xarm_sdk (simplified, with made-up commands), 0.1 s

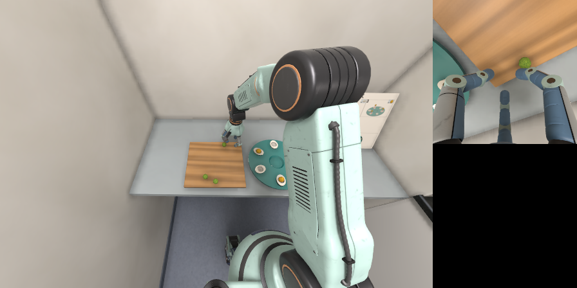R 504 122 25, 1 -1 -100, 89 46 0, 42, tips 0 -29 146, 25 14 146, -25 14 146. Base. Head 0 54. Camera 42 210 642, 58 0 -81, 0 -100 0
arm.set_servo_cartesian([504.1, 122.4, 25.4, 179.8, 0.5, 117.2])
arm.set_gripper_position(249)
arm.move_thumb(0.0, -28.6, 146.4)
arm.move_index(25.1, 14.2, 146.2)
arm.move_middle(-25.2, 14.4, 146.3)
base.move(0.0, 0.0, 0.0)
head.move(0.0, 54.4)

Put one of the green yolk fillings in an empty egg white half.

arm.set_servo_cartesian([509.8, 157.3, 23.5, 179.6, 0.2, 117.3])
arm.set_gripper_position(248)
arm.move_thumb(0.0, -28.7, 146.3)
arm.move_index(25.3, 14.2, 146.2)
arm.move_middle(-25.4, 14.4, 146.2)
base.move(0.1, 0.0, 0.0)
head.move(-0.1, 54.4)
